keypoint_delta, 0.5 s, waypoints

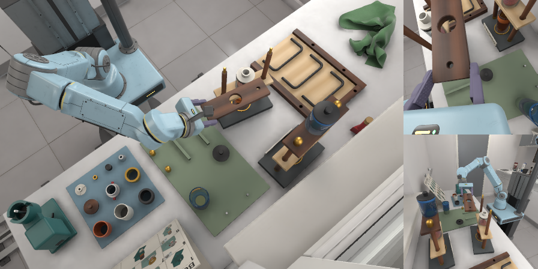R -11 783 336, 73 58 35, 43 0 -90, 61. Base. Camera 1055, -5 93 35, 100 5 0

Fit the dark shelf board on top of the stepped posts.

R527433550509499488497498504 B500500500
